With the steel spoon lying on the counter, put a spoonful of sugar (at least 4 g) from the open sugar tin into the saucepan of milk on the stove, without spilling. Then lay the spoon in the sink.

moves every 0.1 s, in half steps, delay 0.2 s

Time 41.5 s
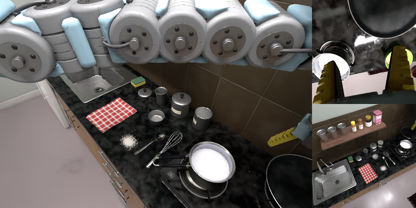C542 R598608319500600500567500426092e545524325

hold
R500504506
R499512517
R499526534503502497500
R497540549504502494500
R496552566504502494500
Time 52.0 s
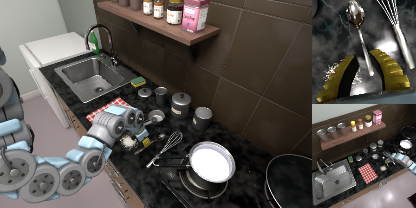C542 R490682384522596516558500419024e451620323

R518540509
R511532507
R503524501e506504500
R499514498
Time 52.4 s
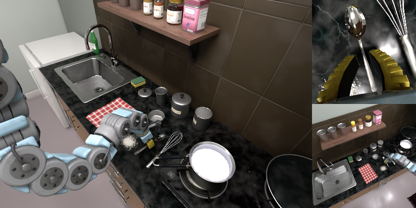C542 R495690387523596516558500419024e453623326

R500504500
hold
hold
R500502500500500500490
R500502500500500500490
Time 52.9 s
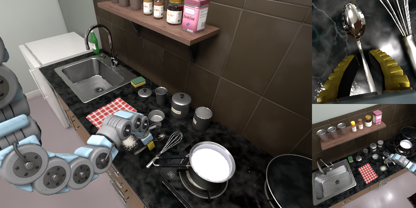C542 R495691387523596516558500419024e454623326

R500500500500500500480
hold
hold
hold
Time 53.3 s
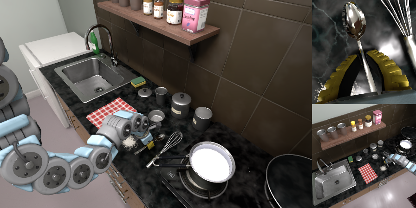C542 R495691387523596516558500419006e454623326

hold
hold
R500500500500500500520
hold
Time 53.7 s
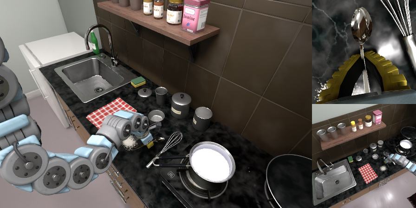C542 R495691387523596516558500419000e454623326

hold
hold
hold
hold
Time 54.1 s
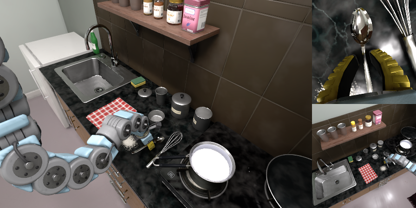C542 R495691387523596516558500419026e454623326

hold
hold
hold
hold
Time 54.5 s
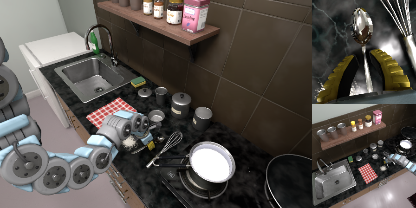C542 R495691387523596516558500419026e454623326

hold
hold
hold
hold
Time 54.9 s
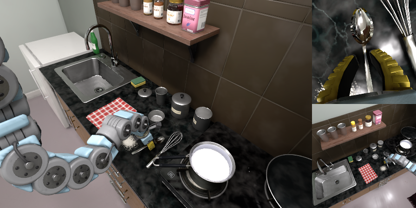C542 R495691387523596516558500419026e454623326

hold
hold
R496498495500508500494
R493496492500516500500
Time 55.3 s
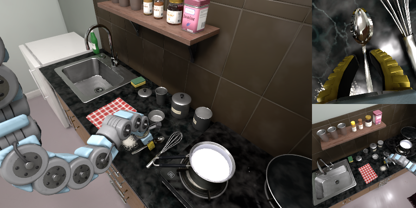C542 R495691387523596516558500419026e454623326

R492500490500516500495
R495502491500514500500
R496504493
hold
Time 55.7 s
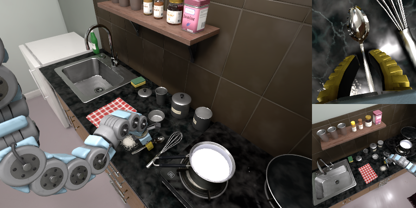C542 R494691385524596514550500413022e450624326

hold
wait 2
R499500503498498501500
hold
hold
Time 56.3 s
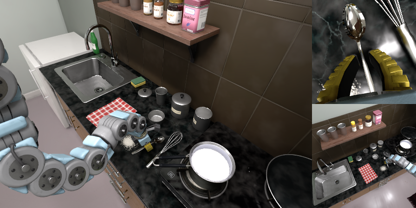C542 R493691385524596513548500412022e450624326

R499500498500500500477
hold
hold
hold
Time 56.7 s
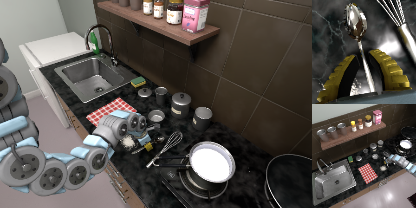C542 R493691385524596513549499413017e450624326

hold
hold
hold
hold
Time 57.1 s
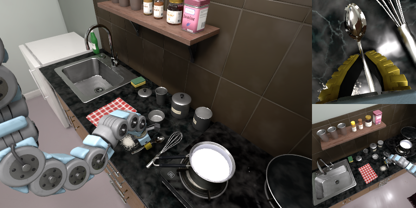C542 R493691385524596513549499413004e450624326

R502502499
R502494499
R502484499
R502470499
R504454501499498498500
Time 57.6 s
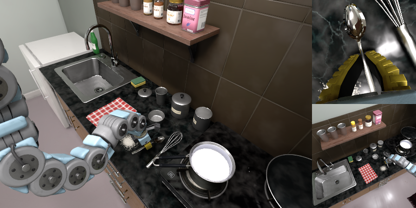C542 R493689385524596513549499413004e451623326

R511440501496494495500
R517432501493492492500
R526426502487488487500
R534424501483484480500
